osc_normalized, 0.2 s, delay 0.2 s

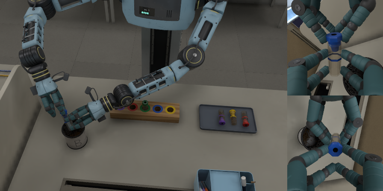R 610 -278 192, 44 44 -78, 74 32 59, 18, tips 18 -17 130, 19 17 131, -19 5 125, -19 -4 125. L 620 -234 156, 57 -79 -22, -70 -33 -63, 17, tips 18 16 129, 19 -17 131, -19 -17 130, -19 16 130. Base. Camera 1200 158 1052, -64 -13 -75, -20 98 0

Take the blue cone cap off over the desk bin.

[0.002, -0.003, -0.003, 0.003, -0.004, 0.002, 0.95, 0.000, 0.000, 0.000, 0.000, 0.000, 0.000, 0.000, 0.000, 0.000, 0.000, 0.000, 0.000, 0.000, 0.000, 0.000, 0.000, 0.000, 0.000, 0.96, 0.000, 0.000, 0.000, 0.000, 0.000, 0.000, 0.000, 0.000, 0.000, 0.000, 0.000, 0.000, 0.000, 0.000, 0.000]
